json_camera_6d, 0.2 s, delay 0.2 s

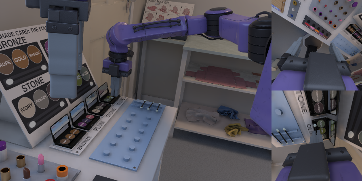R -75 6 980, -10 92 37, -96 -19 22, 3. L -87 -24 345, -10 92 37, -13 -38 92, 94. Base. Camera 409, 10 -92 -37
{"right": {"position": [-0.075, 0.006, 0.980], "rotation": [-0.275, 0.331, -0.902, -0.956, -0.193, 0.221], "gripper": 0.003}, "left": {"position": [-0.087, -0.024, 0.345], "rotation": [-0.986, -0.047, -0.157, -0.128, -0.380, 0.916], "gripper": 0.094}, "base": [0.000, 0.000, 0.000]}

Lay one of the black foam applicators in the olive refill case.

{"right": {"position": [-0.077, 0.017, 0.984], "rotation": [-0.275, 0.331, -0.903, -0.956, -0.193, 0.221], "gripper": 0.000}, "left": {"position": [-0.087, -0.024, 0.345], "rotation": [-0.986, -0.047, -0.157, -0.128, -0.380, 0.916], "gripper": 0.094}, "base": [0.000, 0.000, 0.000]}
